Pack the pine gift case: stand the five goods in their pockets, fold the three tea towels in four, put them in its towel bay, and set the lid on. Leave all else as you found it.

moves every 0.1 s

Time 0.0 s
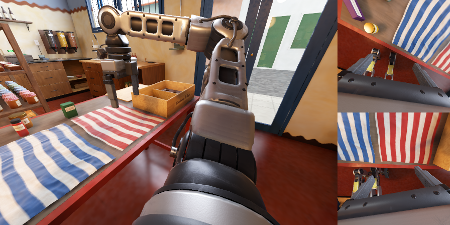C528 R462539348500600500531500595110e532495339 L419532271500600500531500595110e426491201 E428528

hold
E510502
E534505
E567510
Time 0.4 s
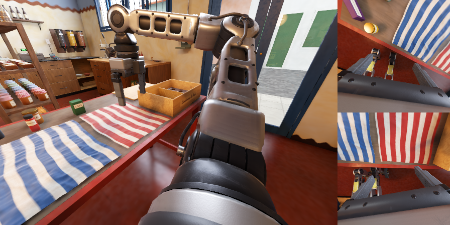C529 R471539351500600500538500593110e541495336 L423532277500600500538500593110e424490206 E432528

E598515
E617518
E620519
E605517
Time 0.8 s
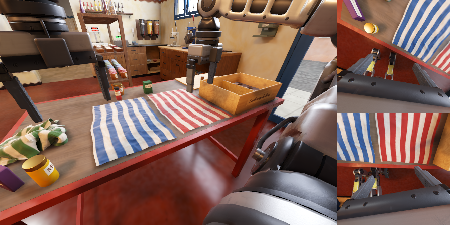C533 R533537349500600500577500564110e587493303 L456530307500600500577500564110e424489244 E460533

E574512
hold
hold
hold
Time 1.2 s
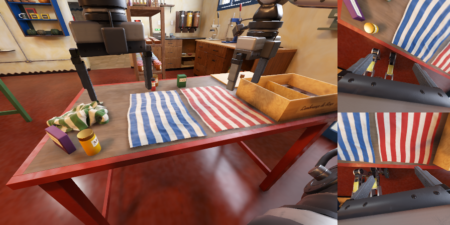C535 R556536341500600500587500549110e600493285 L472530314500600500587500549110e428488258 E471534

hold
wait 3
E509500
E533500
E566500
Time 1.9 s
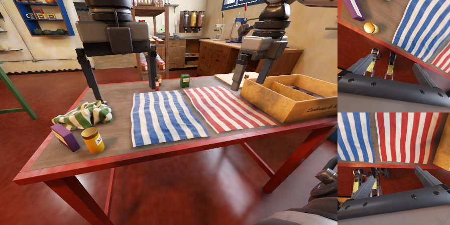C535 R558536339500600500589500546110e602493283 L474530314500600500589500546110e429488259 E472534

E595500
E611500
E607500
E585500
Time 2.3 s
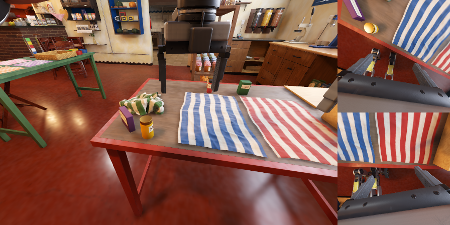C535 R602536301500600500600500503110e616493231 L515530316500600500600500503110e451488286 E498534

hold
hold
hold
hold
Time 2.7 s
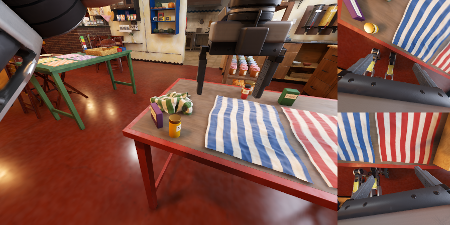C535 R613536282500600500599500486110e615493211 L530530311500600500599500486110e461488293 E508534

hold
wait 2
E498504
E484524
E462555
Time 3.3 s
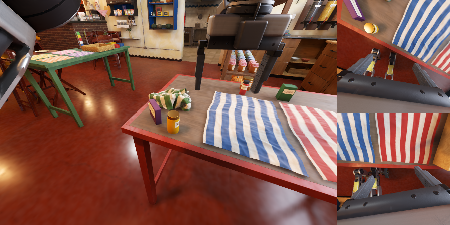C538 R611535286500600500599500489110e615491215 L527528313500600500599500489110e459487293 E507537

E439586
E426604
E427604
E442583
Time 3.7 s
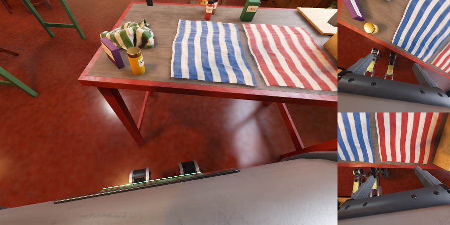C559 R592527319500600500599500515110e614484252 L504521323500600500599500515110e444479286 E491559

E465550
hold
hold
hold
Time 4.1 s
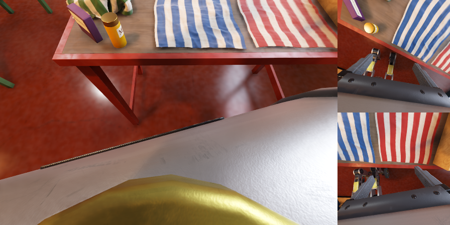C569 R580525334500600500596500527110e611481269 L493518327500600500596500527110e437476282 E484569

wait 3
R500499500 L500499500
R500496500e500496500 L500496500e500496500
R500490500e500490500 L500490500e500489500
R500484500e500483500 L500484500e500483500
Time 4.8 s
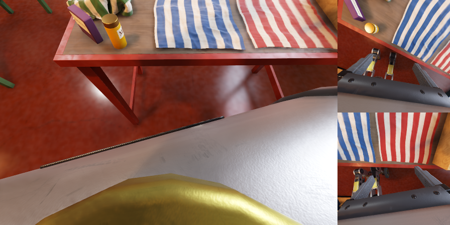C569 R580524334500600500596500527110e611481269 L493518327500600500596500527110e437476282 E484569

R500478500e500479500 L500479500e500480500
R500474500e499477500 L500474500e501478500
R500475500e499477500 L500474500e501478499
R500479500e500479500 L500478500e501479500
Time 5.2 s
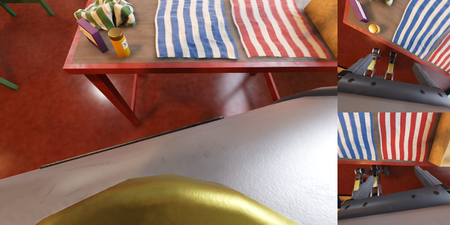C569 R580523334500600500596500527110e611480269 L493516327500600500596500527110e438476282 E484569

R500480500e500480500 L500480500e500480500
R500480500e500480500 L500480500e500480500
R500479500e500479500 L500480500e500480500
R500480500e500479500 L500480500e500479500
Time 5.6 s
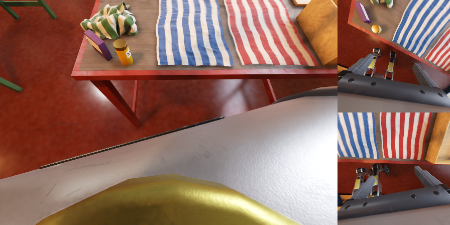C569 R580523334500600500596500527110e611480269 L493516327500600500596500527110e438476282 E484569

R500480500e500480500 L500480500e500479500
R500481500e500480500 L500480500e500480500
R500480500e500480500 L500480500e500480500
R500480500e500480500 L500481500e500480500
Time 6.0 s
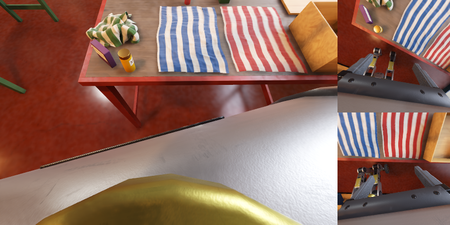C569 R580523334500600500596500527110e611480269 L493516326500600500596500527110e438476282 E484569

R500481500e500481500 L500481500e500481500
R500482500e500481500 L500481500e500481500
R500484500e501482500 L500484501e499481501
R500489500e502485500 L500489500e498484501
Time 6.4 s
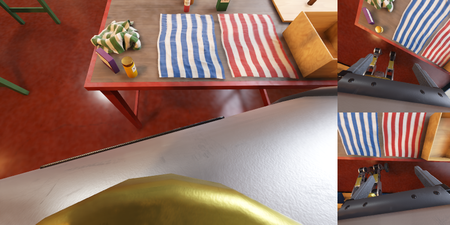C569 R580523334500600500596500527110e611480269 L493517327500600500596500527110e438476282 E484569

hold
R500499500
hold
hold
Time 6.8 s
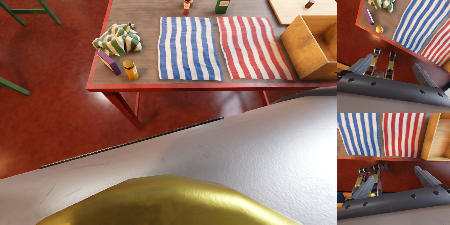C569 R580525334500600500596500527110e611481269 L493518327500600500596500527110e437476282 E484569

hold
E498498
E482484
E452459
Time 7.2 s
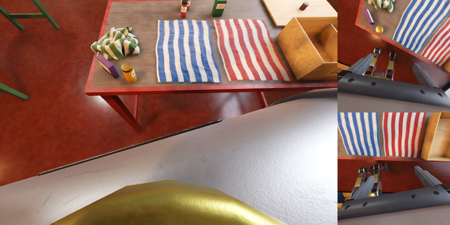C567 R577525336500600500595500531110e610481273 L489518326500600500595500531110e436477279 E482567

E418430
E393409
E385402
E396411
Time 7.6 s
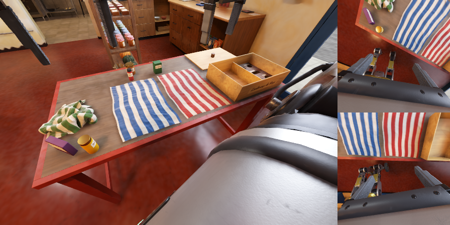C546 R526532353500600500573500568110e583488310 L451525307500600500573500568110e423483242 E457545

E425436
hold
hold
hold
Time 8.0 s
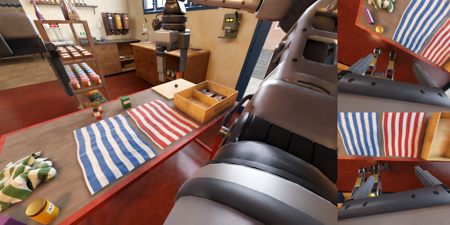C536 R501536355500600500558500581110e565492323 L437529294500600500558500581110e422487225 E446536

hold
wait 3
E508501
E529506
E560513
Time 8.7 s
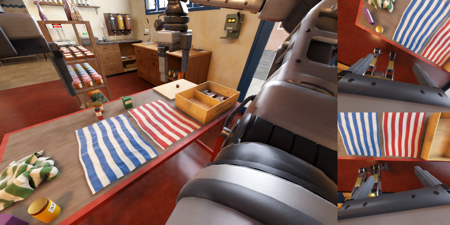C536 R505536354500600500561500579110e568492321 L439529296500600500561500579110e422487228 E448536

E593520
E621525
E638529
E643530
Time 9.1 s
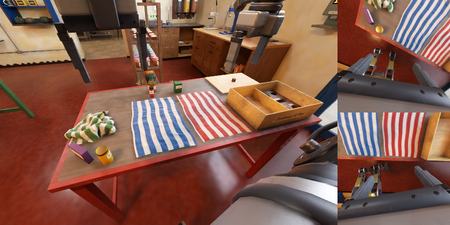C542 R562533339500600500590500544110e603489281 L477527316500600500590500544110e430485263 E474542

E634528
E614524
E582517
E547510
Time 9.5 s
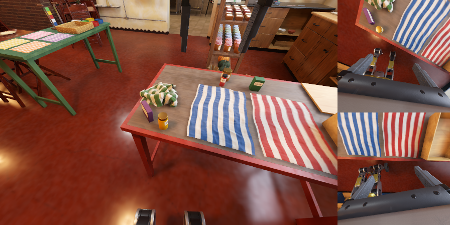C548 R609531293500600500600500493110e616487222 L524524316500600500600500493110e457483293 E504548

hold
hold
hold
hold
hold
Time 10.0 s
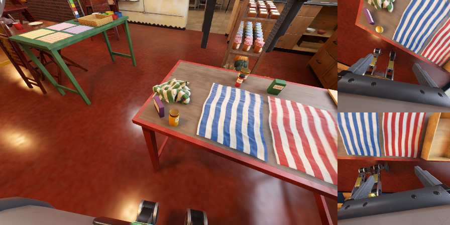C549 R613531285500600500599500485110e615487214 L530524314500600500599500485110e462482296 E509549

hold
R498501501 L498502502500499500500
R494503503500499500497 L495504504500498500495
R489505505 L491508508500497500500
R485507507500498500496 L488511511500496500494
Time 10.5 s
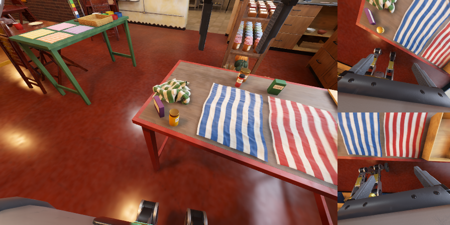C549 R611532286500600500599500486107e615486215 L528526316500600500599500488105e459483298 E509549

R480510509500497500500 L483514514500494500500
R476512511500497500495 L480517517500492500492
R472513512500497500500 L476520519500491500500
R469514513500497500496 L474522521500490500492e476507508
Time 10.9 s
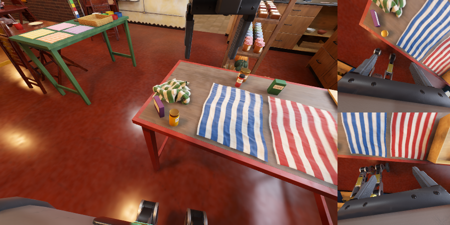C549 R600537291500600500600500491098e613483220 L520533323500600500600500499091e451486301 E509549

R468515514500496500500 L472524523500490500500e477507507
R468516514500496501495 L472524523500490500492
R469515514501496501500 L472524523500490500500
R469515514501496500496 L473524523500490500492
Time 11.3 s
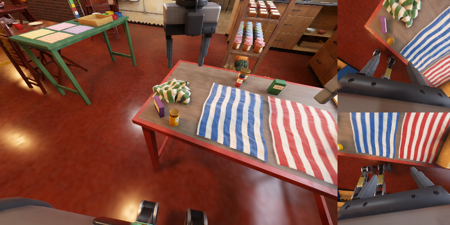C549 R587544297500600500600500497089e609479229 L507544333500600500599500515075e441490305 E509549

R468515514500496500500e493496527 L473523523500490500500
R468515515500496501496e498504529 L473524523500490500494
R469515515500497501500e500509530 L474524521500491500500
R469515514501497500495e498510531 L477525519500491500496
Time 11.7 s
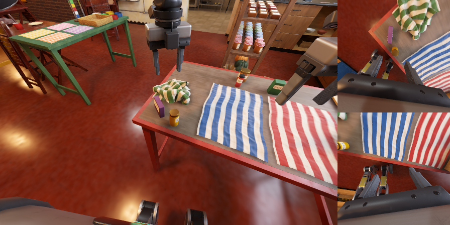C549 R573550303500600499600500502081e607479242 L496554343500600500596500529061e433496307 E509549

R468515514501496500500e496510531 L480525517500493500500
R469515514500496501497e494511532 L483526515501494500500
R471514513500496501500e495513530 L487527512501496501500
R474513511500497500497e495514527 L491528508500497500500
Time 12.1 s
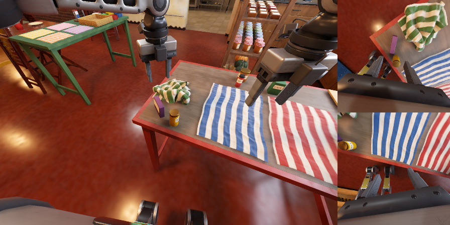C549 R559557309500600500600500508073e605484256 L488566349500600500593500538057e429501308 E509549

R479510509501498500500e493509521 L494529506
R483508508501498501500 L496528504500500500497
R488505505 L497526503
R493504503500499500500 L498523503
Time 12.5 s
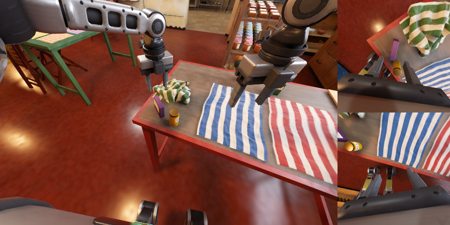C549 R551561312500600500599500511070e601486263 L486579351500600500592500539054e429507310 E509549

L499519503
L499515502e502504501
L499510500
L500506500
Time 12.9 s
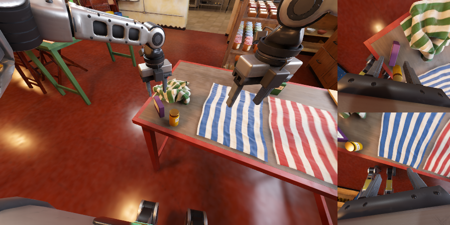C549 R550561313500600500599500511070e600486264 L485585352500600500592500539054e430510311 E509549

hold
hold
hold
L500503500
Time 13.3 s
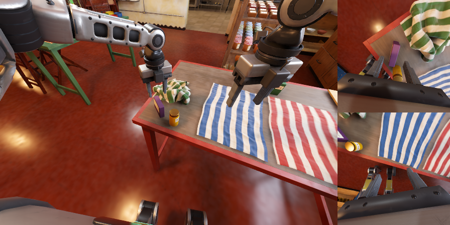C549 R550561313500600500599500511070e600486264 L485586352500600500592500539054e430510311 E509549

L500507500
L500513500
L500518500500500500497
L499523500
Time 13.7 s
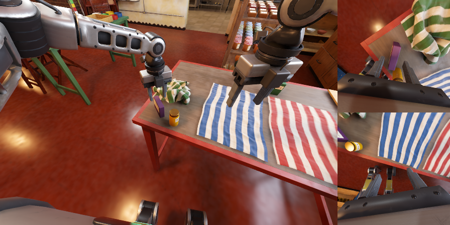C549 R550561313500600500599500511070e600486264 L485593352500600500592500539051e430513312 E509549

L499525500
L499524500
L500520500
L500514500
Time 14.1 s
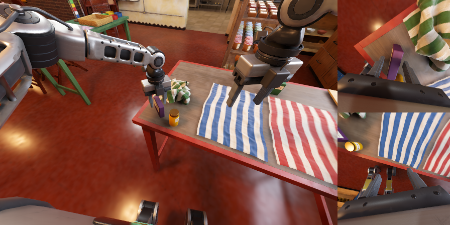C549 R551561313500600500599500511070e600486264 L485602352500600500592500539051e431519313 E509549

L500509500
hold
L500501500
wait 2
L500500500500500500497
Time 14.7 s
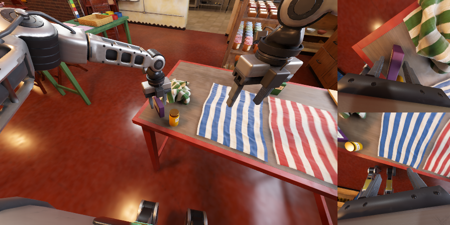C549 R551561313500600500599500511070e600486264 L485604352500600500592500539051e431520313 E509549

L500500500500500500496
hold
L500500500500500500497
hold
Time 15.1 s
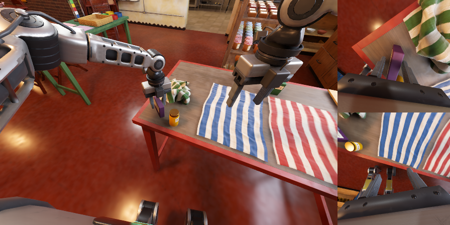C549 R550561313500600500599500511070e600486264 L485604352500600500592500539044e431521313 E509549

L500500500500500500497
hold
L500500500500500500497
hold
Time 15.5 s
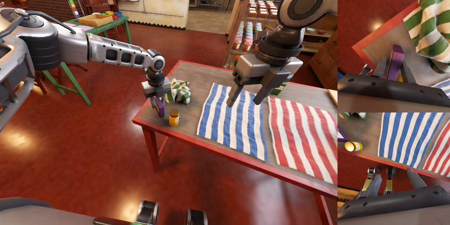C549 R550561313500600500599500511070e600486264 L485604352500600500592500539038e431521313 E509549

L500500500500500500497
hold
L500500500500500500497
hold
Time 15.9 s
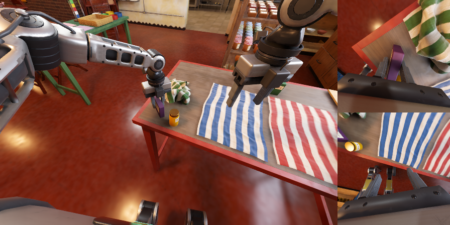C549 R550561313500600500599500511070e600486264 L485604352500600500592500539032e431521313 E509549

L500500500500500500497
hold
L500500500500500500497
hold
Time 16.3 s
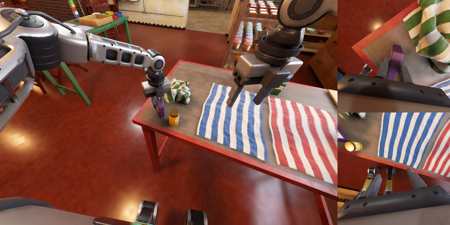C549 R550561313500600500599500511070e600486264 L485604352500600500592500539026e431521313 E509549

L500500500500500500497
hold
L500500500500500500497
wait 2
L500500500500499500496
L500500500500499500508
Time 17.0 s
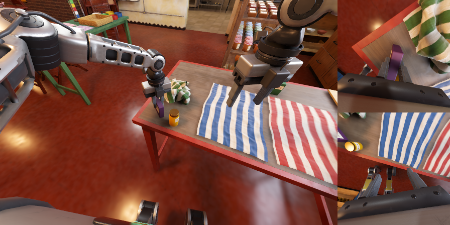C549 R550561313500600500599500511070e600486264 L485604352500600500592500539024e431521313 E509549

L500500500500500500500
hold
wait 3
L500498500e502495500
L500495500
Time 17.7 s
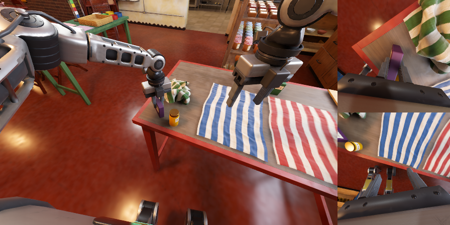C549 R550561313500600500599500511070e600486264 L485604352500600500592500539024e432520313 E509549

L499490500
L499486500
L499481500
L499479500
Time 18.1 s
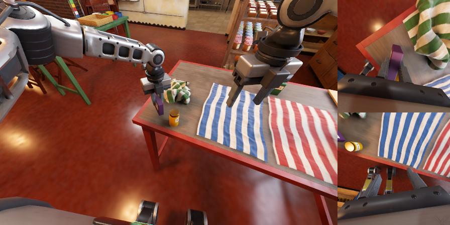C549 R551561313500600500599500511070e600486264 L485598352500600500592500539024e430517313 E509549

L497475500500501500500
L494474499500502500500
R499500500 L490474499500504500500
R498500501 L486476498500506500500
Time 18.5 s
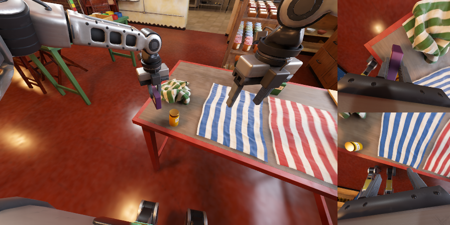C549 R550561313500600500599500511070e600486264 L482587352500600500593500536024e426512311 E509549

R494502503500499500500 L482477496500508500500e483486492
R488503505e495506511 L478479495500510500500e480487490
R482505508500498500500e494513518 L473481494499512500500e476491489
R478507510500497500500e497527525 L470483494499513500500e474493487
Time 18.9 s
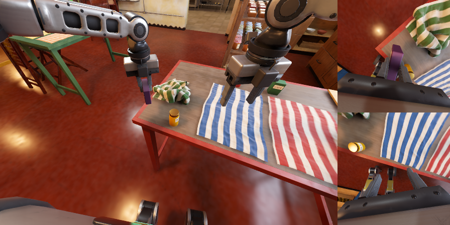C549 R546562315500600500599500513070e598489269 L473578350500600500598500522024e417506307 E509549

R476507511500497500500e500544530 L471484494500513501500
R484505508e502538521 L473485494500513501500
Re501518508 L480490495500509500500
L491496497500504500500
